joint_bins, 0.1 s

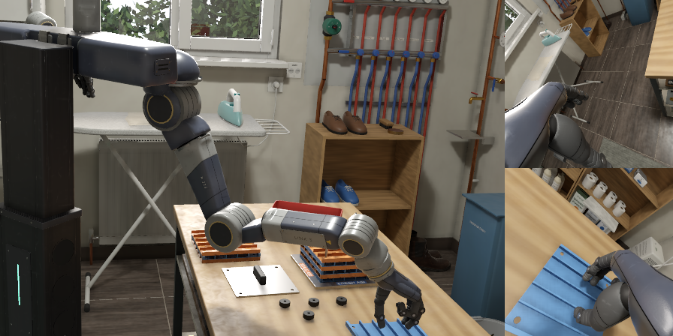R joints 81 35 7 62 22 -70 -45, 216 -728 48, 0 0 -100, 72 -70 0, 42, tips 15 18 124, 23 75 126, 6 75 126, -10 40 66, -22 39 60. L joints -95 -66 144 125 79 -113 19, 336 357 364, 0 0 -100, -100 0 0, 96, tips 15 12 123, 21 -106 124, 4 -106 125, -13 -107 122, -28 -104 102. Torso joints 657. Base. Camera -1060 -1127 746, 82 50 -28, 54 -84 6

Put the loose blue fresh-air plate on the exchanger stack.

128 127 128 124 129 133 126 112 128 128 128 128 128 128 128 128 128 128 128 128 128 128 128 128 128 128 128 128 128 128 255 128 128 128 128 128 128 128 128 128 128 128 128 128 128 128 128 128 128 128
